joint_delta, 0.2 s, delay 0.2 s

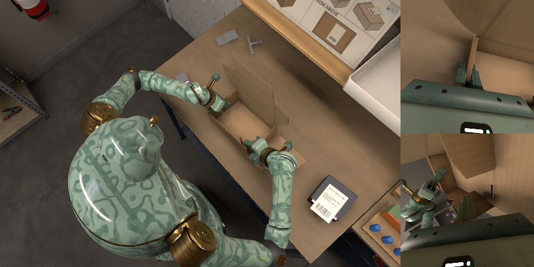R joints 39 35 -34 113 111 -91 75, 434 -69 90, -1 78 -63, -1 -63 -78, 0. L joints 52 39 -60 121 63 -100 101, 499 130 45, 53 -16 -83, 0 -98 19, 9. Torso joints 308. Base. Camera 159 -331 1225, 14 34 -93, 77 -63 -12

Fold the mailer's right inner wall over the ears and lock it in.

R512603555527546462488500 L500500500501500499503497 B500500500
